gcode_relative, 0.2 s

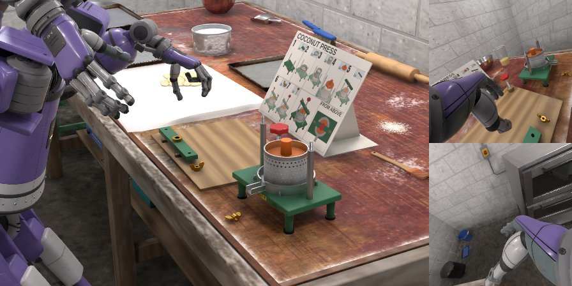R 302 -459 1324, 72 32 -61, 12 -93 -34, 96, tips 15 -12 123, 21 106 124, 4 106 125, -13 107 122. L 352 368 1003, 17 -18 -97, -97 11 -19, 56, tips 15 -11 124, 24 -82 125, 7 -82 126, -10 -41 66. Base. Camera 482 -1534 1678, -3 92 -40, 100 3 -3

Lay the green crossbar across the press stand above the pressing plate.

T2 G91 G1 X-21.9 Y26.7 Z-23.4 A-2.4 B2.6 C8.5 S56.0
